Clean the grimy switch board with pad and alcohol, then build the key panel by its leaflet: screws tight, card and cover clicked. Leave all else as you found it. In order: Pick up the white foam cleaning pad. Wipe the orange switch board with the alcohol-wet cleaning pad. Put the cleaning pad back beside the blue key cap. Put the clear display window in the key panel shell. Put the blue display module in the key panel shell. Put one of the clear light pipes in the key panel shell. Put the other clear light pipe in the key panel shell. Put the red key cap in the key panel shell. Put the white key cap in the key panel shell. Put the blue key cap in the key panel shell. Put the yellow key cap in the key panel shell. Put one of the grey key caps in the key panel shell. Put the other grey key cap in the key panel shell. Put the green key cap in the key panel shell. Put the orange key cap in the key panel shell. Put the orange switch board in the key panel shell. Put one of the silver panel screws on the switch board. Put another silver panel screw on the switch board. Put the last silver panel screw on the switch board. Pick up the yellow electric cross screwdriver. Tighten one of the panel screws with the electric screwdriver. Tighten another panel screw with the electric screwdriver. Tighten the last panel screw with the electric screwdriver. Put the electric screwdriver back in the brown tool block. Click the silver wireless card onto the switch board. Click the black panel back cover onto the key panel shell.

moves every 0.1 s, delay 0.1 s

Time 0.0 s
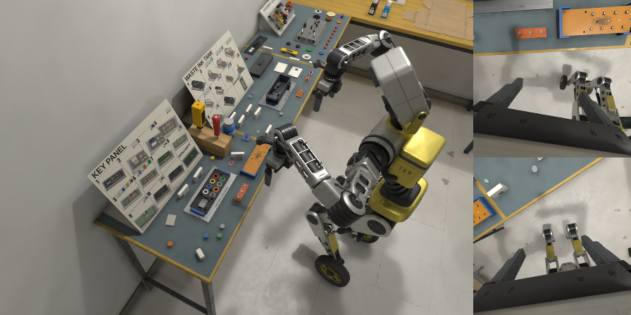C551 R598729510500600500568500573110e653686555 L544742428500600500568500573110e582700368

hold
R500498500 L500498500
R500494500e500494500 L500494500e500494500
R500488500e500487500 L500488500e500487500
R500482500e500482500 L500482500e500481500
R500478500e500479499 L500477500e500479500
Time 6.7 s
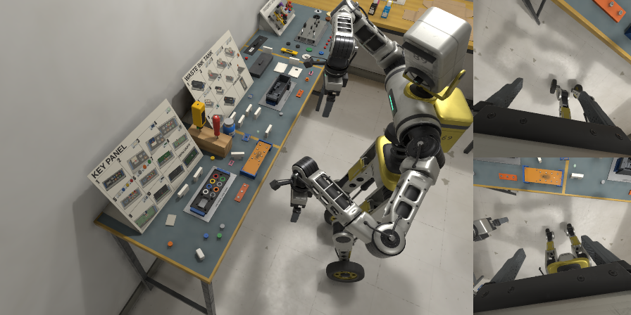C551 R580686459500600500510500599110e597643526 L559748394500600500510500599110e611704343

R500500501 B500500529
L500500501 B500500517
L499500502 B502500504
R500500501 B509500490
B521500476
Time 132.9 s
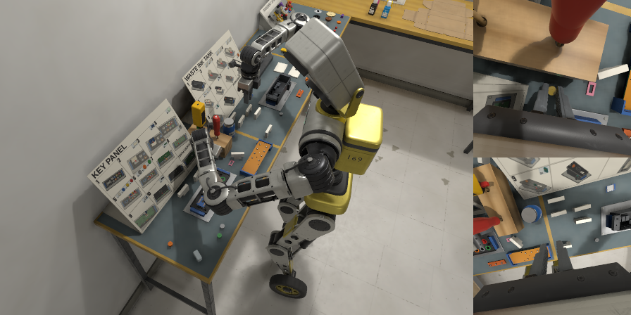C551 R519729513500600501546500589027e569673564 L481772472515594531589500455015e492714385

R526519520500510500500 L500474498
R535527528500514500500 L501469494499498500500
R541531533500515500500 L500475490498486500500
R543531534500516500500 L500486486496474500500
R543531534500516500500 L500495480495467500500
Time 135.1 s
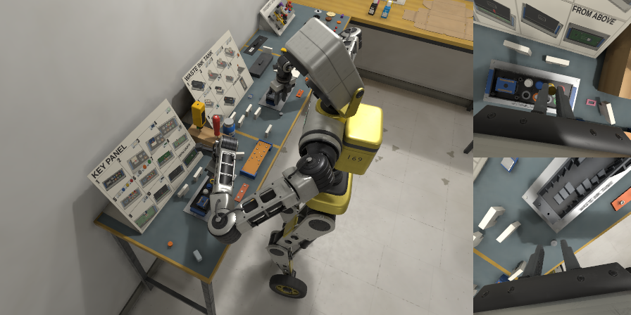C551 R558758544500600500584500555033e626687562 L481758440470594515545500589015e497711360

L502512499
L502518499
L501522499
L501520500
L501515500
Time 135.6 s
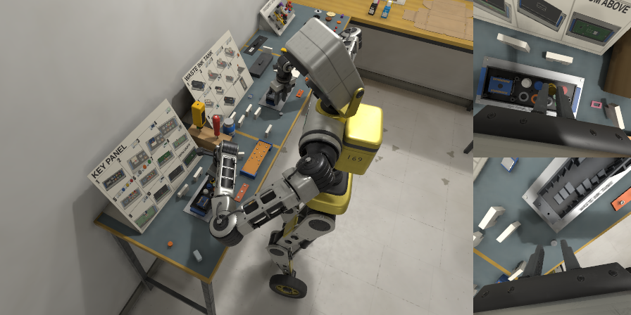C551 R558758544500600500584500555033e626687562 L481765440470594515545500589015e498714360

L500511500e501501499
Re500502499 L500508500
hold
L501501500500500500500
hold
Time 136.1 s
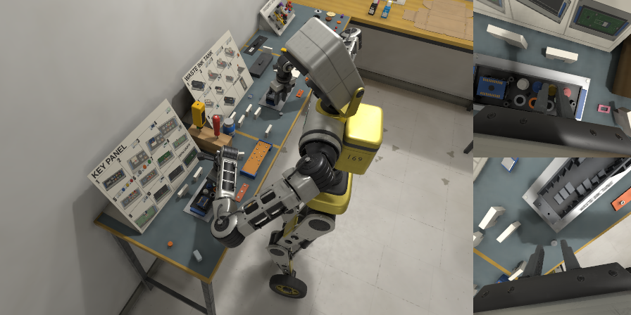C551 R558758544500600500584500555033e626687562 L481770440469594515545500589015e499716359

hold
L501501500500500500510
L501501500500500500503
R502502497 L500498500
R505505492 L500493500
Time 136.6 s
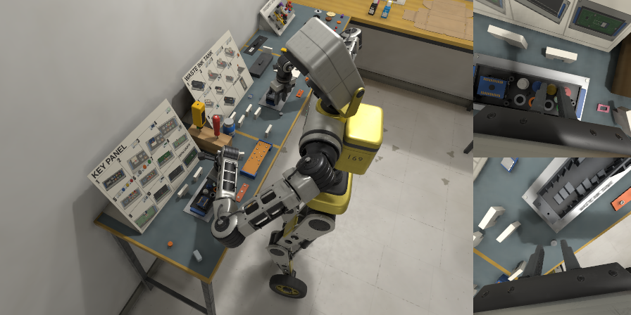C551 R558759544500600500584500555033e626687562 L482770440469594515545500589018e499716359

R508511489 L500482498500500499500
R508520489 L502472493499500498500
R506525491 L505469482496500493500
R503525496 L509470466493500486500
R501520499 L512474457492500483500
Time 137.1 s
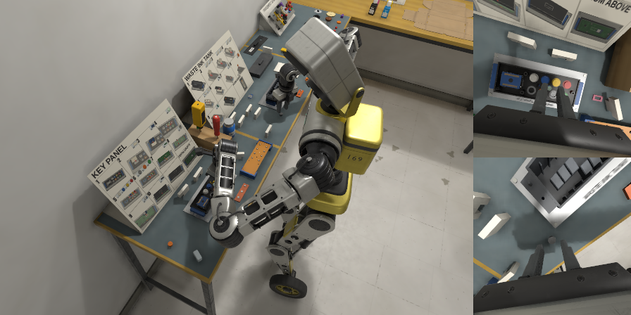C551 R562769539500600500584500555033e624686563 L484756432479597510545500589018e498708354

R500514500 L512478459492500484500
R500509500 L509483469494500487500
L505489480496500491500
R500501500500500500493 L503494489497500495500
hold
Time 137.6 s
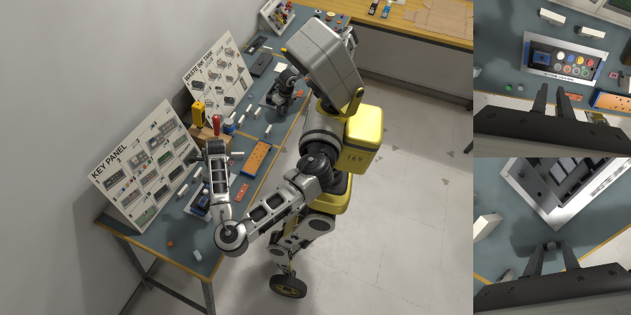C551 R562774539500600500584500555033e621687564 L488748418499600501545500589018e501702347

R500500501500500500493 L500500499
hold
R500500500500500500493
hold
R500500500500500500494
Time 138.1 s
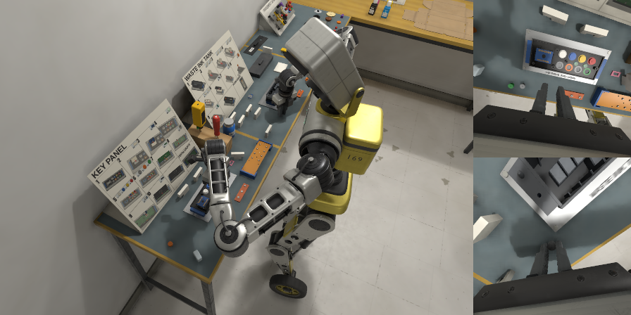C551 R562774539500600500584500555016e621687564 L488748417500600500545500589018e501702346

hold
R500500500500500500494
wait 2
R500492500
R500483500
R498473499e513503494
R493465497
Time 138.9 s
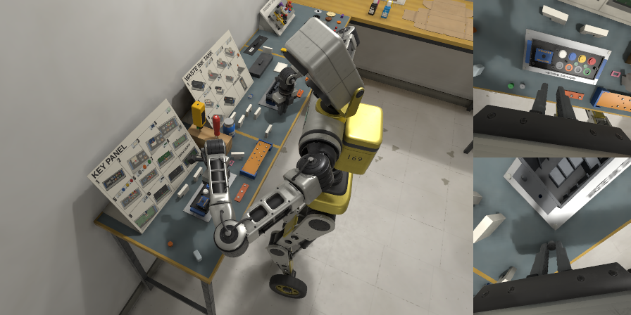C551 R562768539500600500584500555015e625687562 L488748417500600500545500589018e501702346

R478464493
R463468488
R457474486
R461479487
R472486491
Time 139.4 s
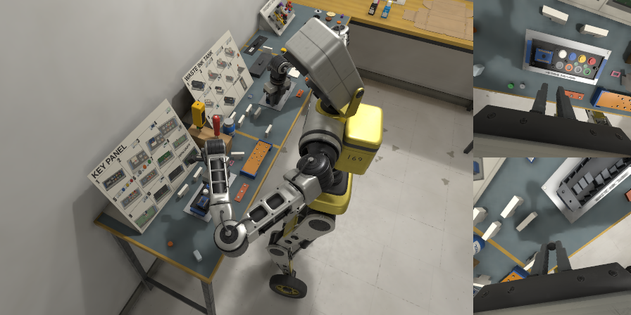C551 R548753535500600501583499555015e611686567 L488748417500600500545500589018e501702346

R483492495
R492496497
R498499499
hold
hold
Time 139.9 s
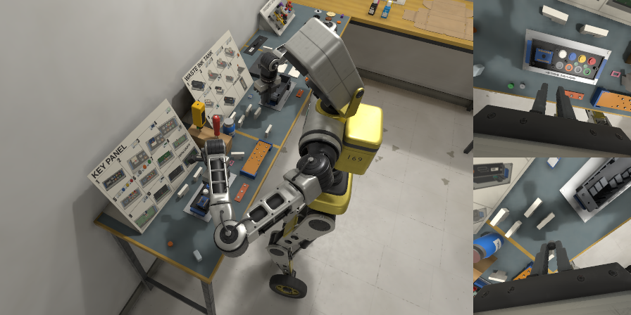C551 R539748532500600500584500555015e600684569 L488748417500600500545500589018e501702346

B500500501
B500500511
B500500528
R499500499 L500500499 B500500545
B500500555
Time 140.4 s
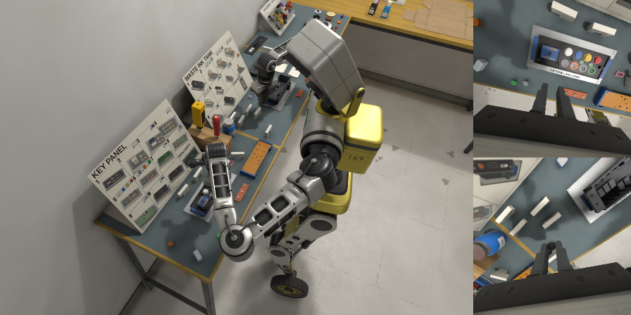C551 R532748528500600500579500561015e590684569 L490748409500600500538500592018e509702340

L500500499 B500500555
B500500546
B500500530
L500500501 B499500513
R501500501 B495500509
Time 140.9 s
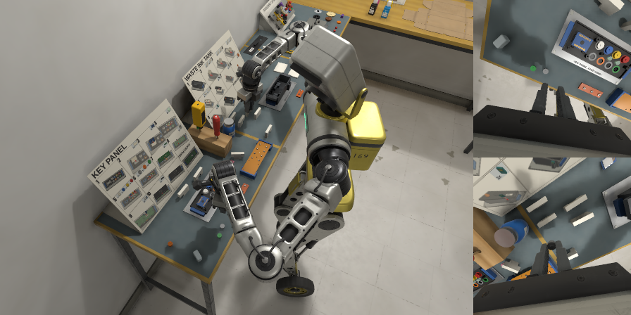C551 R520748519500600500569500572015e571684568 L495748395500600500525500597018e524702329

L500500501 B487500518
B478499532
R501499499 B470499545
R500499499 L501499499 B464498555
B459498563
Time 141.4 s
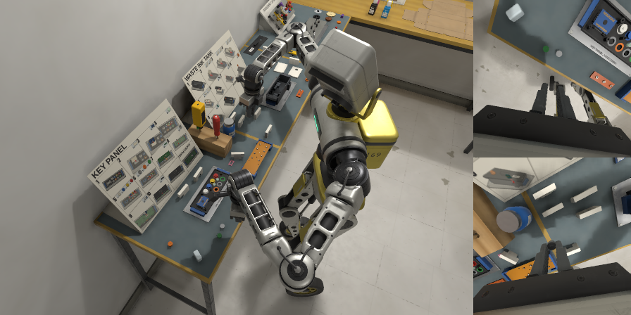C551 R523748509500600500559500581015e567684565 L514748383500600500511500599018e551702321

B455497569
R500500500 L501500500 B452497574
B451497576
R500500500500499500500 B451497575
B452496573
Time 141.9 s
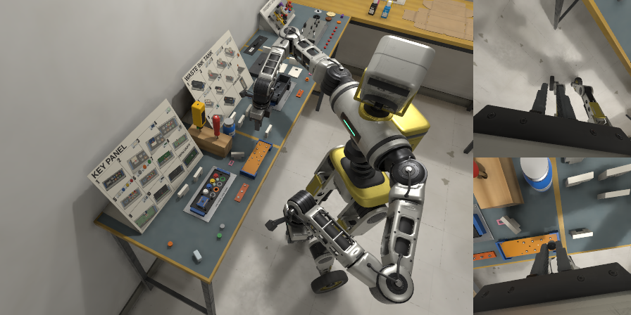C551 R532748489500600501534500594015e559684555 L559748366500600500484500599018e611702317

B455497568
B460497562
B466498553
L499500500 B472499543
R500501501 B479500532
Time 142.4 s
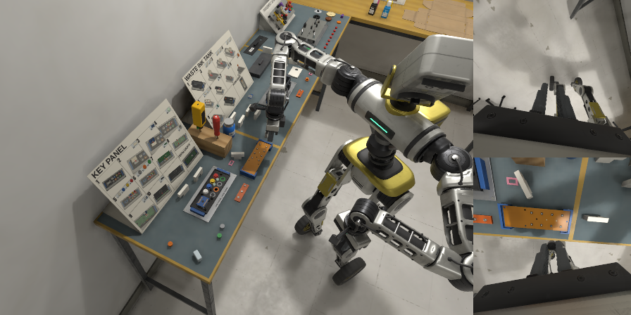C551 R542748476500600500514500599015e555684547 L594748362499600500464500593018e652702324

L499500500 B488500520
B496500508
R498500501500501499500
R499500501
L500500501
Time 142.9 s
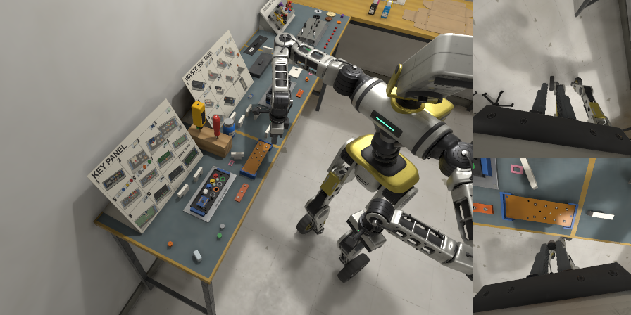C551 R544748474500600500510500600015e554684545 L601748362500600500459500591018e665702328

hold
hold
R499500499
R494501495500501500500
R485503490500503500500
R472505481500505500500
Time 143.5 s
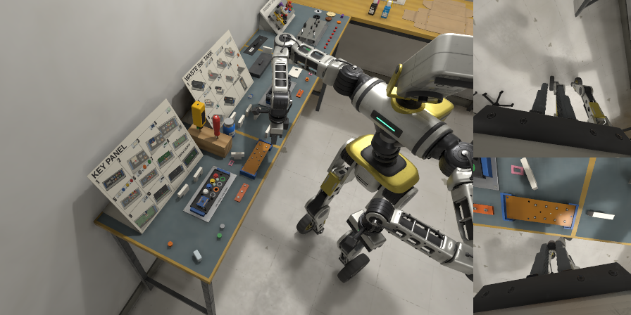C551 R544748473500600500510500599015e553684544 L602748362500600500459500591018e665702328

R461507473500507500500
R455508469500509501500
R452509467500509501500
R451508466499509501500e479499457
R451508465499509501500e481498454
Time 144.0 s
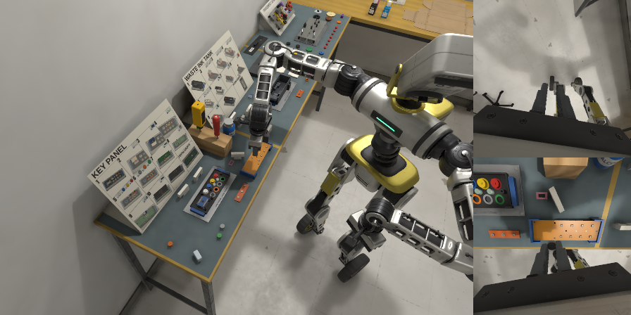C551 R520753457501600501526499597015e539684522 L602748362500600500459500591018e665702328

R450508466500510501500e484503453
R451509467500509501500e488506451
R457508470499508501500
R463506475499507501500
R474504483500505501500
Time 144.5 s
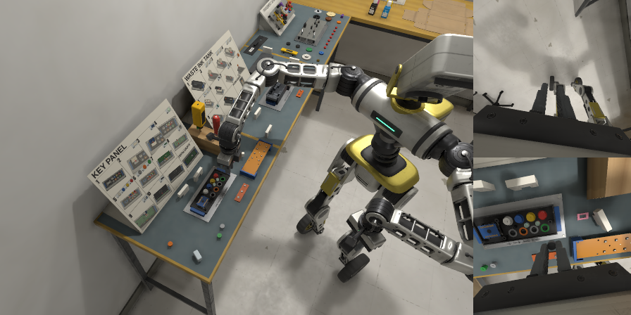C551 R495757440501600500541500591015e533687497 L601748362500600500459500591018e665702328

R485503489500503501500
R493501495
hold
R499500501
hold
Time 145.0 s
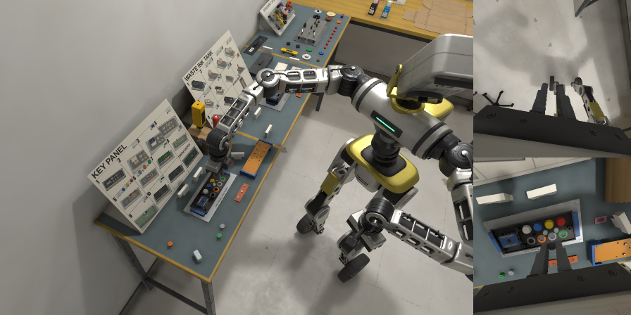C551 R489758436500600500545500589015e533688491 L602748362500600500459500591018e665702328

hold
hold
R501505500
R502512499
R502519499501500500500
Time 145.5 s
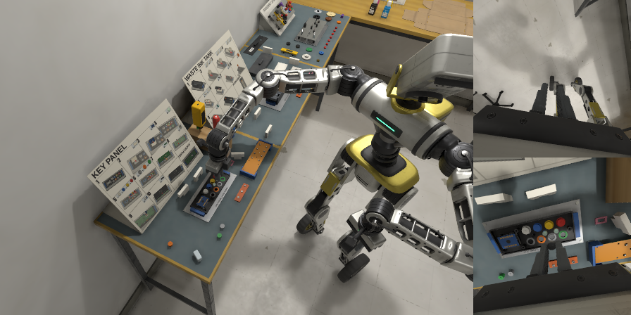C551 R489760436500600500545500589015e533688491 L602748362500600500459500591018e665702328

R501522499
R501520499
R500514500
R500510500
R500507500
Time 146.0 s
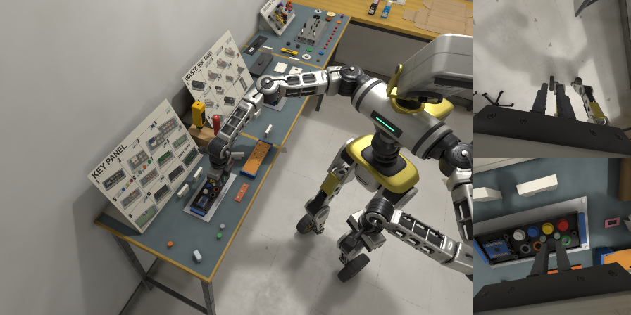C551 R490769436500600501545499589015e533693489 L602748362500600500459500591018e665702328

R500505500
hold
hold
R500502500500500500510
R500502500500500500503
R500497500
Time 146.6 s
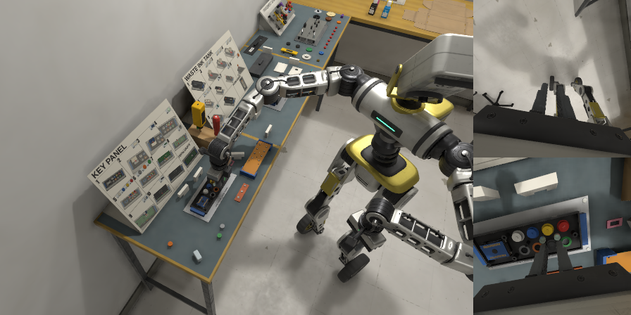C551 R490771436500600501545499589025e534694489 L602748362500600500459500591018e665702328

R500489500
R501479501
R505471504
R514465511
R527463520
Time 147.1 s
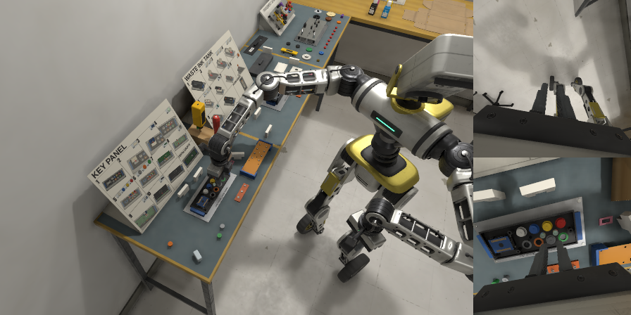C551 R491763437500600500545500589018e533690492 L602748362500600500459500591018e665702328

R535463526
R538464527
R539464527
R538464527
R535467526e514488534
